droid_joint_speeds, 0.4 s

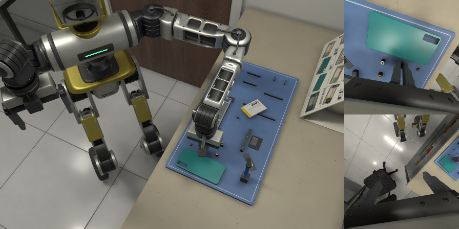R joints 155 36 -120 94 -40 101 -131, 359 -183 381, 0 0 -100, 0 100 0, 110. L joints 86 50 -96 100 -94 83 3, 452 231 32, 0 0 -100, -73 -68 0, 7. Torso joints 342. Base. Camera 910 -45 1059, -52 19 -83, 40 92 -4

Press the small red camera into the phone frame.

[0.00, 0.00, 0.00, 0.00, 0.00, 0.00, 0.00, 0.00, 0.04, 0.15, 0.03, 0.13, 0.03, 0.06, -0.02, 0.96, 0.000, 0.000, 0.000, 0.000]
